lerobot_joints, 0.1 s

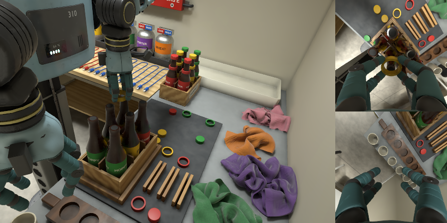R joints 102 75 -86 108 98 -104 -16, 429 -351 310, 0 0 -100, 64 77 0, 43, tips 19 -29 131, 19 30 131, -19 30 131, -19 -29 131. L joints 122 11 -104 107 -61 75 45, 341 -36 286, 0 1 -100, 73 -69 0, 24, tips 19 21 130, 19 -20 131, -19 -19 131, -19 20 131. Torso joints 744. Base. Camera 651 -456 608, -28 76 -59, 90 42 11
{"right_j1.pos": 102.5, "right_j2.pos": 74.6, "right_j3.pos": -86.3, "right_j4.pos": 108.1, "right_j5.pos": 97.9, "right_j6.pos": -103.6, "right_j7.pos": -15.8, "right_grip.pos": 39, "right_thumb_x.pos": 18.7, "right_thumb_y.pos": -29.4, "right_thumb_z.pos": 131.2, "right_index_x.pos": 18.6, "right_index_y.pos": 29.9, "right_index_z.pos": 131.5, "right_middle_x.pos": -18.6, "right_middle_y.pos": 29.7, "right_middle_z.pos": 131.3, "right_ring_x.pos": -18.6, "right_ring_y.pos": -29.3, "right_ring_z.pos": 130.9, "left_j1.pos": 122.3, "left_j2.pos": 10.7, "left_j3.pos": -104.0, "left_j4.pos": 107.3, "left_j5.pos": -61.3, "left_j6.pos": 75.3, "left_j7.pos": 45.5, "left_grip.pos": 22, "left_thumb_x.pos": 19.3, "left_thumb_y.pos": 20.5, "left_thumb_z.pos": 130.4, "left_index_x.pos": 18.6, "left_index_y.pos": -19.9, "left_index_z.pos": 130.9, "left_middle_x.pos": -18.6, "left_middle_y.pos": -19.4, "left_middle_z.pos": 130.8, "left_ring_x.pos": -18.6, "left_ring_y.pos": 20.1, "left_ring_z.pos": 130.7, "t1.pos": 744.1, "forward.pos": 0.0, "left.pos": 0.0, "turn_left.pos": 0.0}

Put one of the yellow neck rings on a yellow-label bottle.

{"right_j1.pos": 102.5, "right_j2.pos": 74.5, "right_j3.pos": -86.3, "right_j4.pos": 108.1, "right_j5.pos": 97.9, "right_j6.pos": -103.6, "right_j7.pos": -15.7, "right_grip.pos": 38, "right_thumb_x.pos": 18.7, "right_thumb_y.pos": -29.4, "right_thumb_z.pos": 131.1, "right_index_x.pos": 18.6, "right_index_y.pos": 30.0, "right_index_z.pos": 131.4, "right_middle_x.pos": -18.6, "right_middle_y.pos": 29.1, "right_middle_z.pos": 131.2, "right_ring_x.pos": -18.6, "right_ring_y.pos": -29.9, "right_ring_z.pos": 130.8, "left_j1.pos": 121.4, "left_j2.pos": 6.7, "left_j3.pos": -103.3, "left_j4.pos": 107.3, "left_j5.pos": -61.6, "left_j6.pos": 73.3, "left_j7.pos": 48.1, "left_grip.pos": 8, "left_thumb_x.pos": 19.0, "left_thumb_y.pos": 11.5, "left_thumb_z.pos": 127.7, "left_index_x.pos": 18.6, "left_index_y.pos": -4.4, "left_index_z.pos": 125.4, "left_middle_x.pos": -18.6, "left_middle_y.pos": -4.0, "left_middle_z.pos": 125.3, "left_ring_x.pos": -18.6, "left_ring_y.pos": 4.6, "left_ring_z.pos": 125.2, "t1.pos": 744.1, "forward.pos": -0.1, "left.pos": -0.1, "turn_left.pos": 0.0}
